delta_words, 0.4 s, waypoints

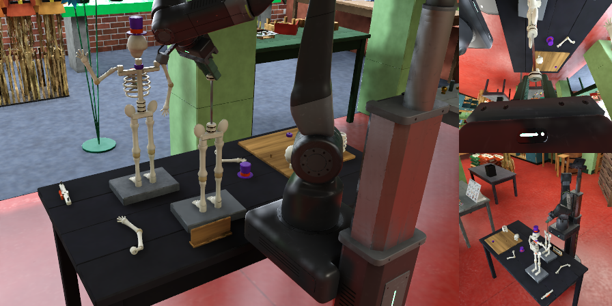R -38 354 1209, 44 80 41, -69 0 73, 27. Base. Camera 814, 1 44 90, 100 -3 0

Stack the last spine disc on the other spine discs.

R left 1 down 73 tipaway 0 close 27 B500500500
